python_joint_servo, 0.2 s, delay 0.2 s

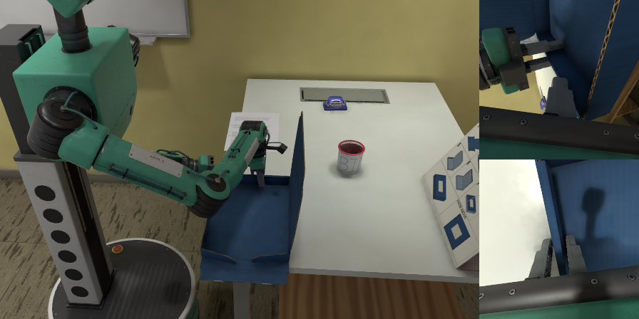R joints 59 -1 -86 77 51 -84 78, 543 134 17, 14 2 -99, -1 -100 -2, 20. L joints -28 -4 -28 120 -71 -43 -46, 431 123 50, 92 25 -32, -36 17 -92, 0. Torso joints 627. Base. Camera 590 -1125 1030, -8 80 -59, 100 8 -2
right.servo_j([1.036, -0.009, -1.506, 1.341, 0.898, -1.465, 1.370])
right.gripper.move(0.020)
left.servo_j([-0.489, -0.071, -0.480, 2.094, -1.236, -0.759, -0.799])
left.gripper.move(0.000)
torso.move(0.627)
base.move(0.000, 0.000, 0.000)

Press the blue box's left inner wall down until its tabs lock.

right.servo_j([1.040, -0.011, -1.506, 1.342, 0.899, -1.472, 1.371])
left.servo_j([-0.484, -0.070, -0.478, 2.092, -1.173, -0.773, -0.840])
torso.move(0.626)
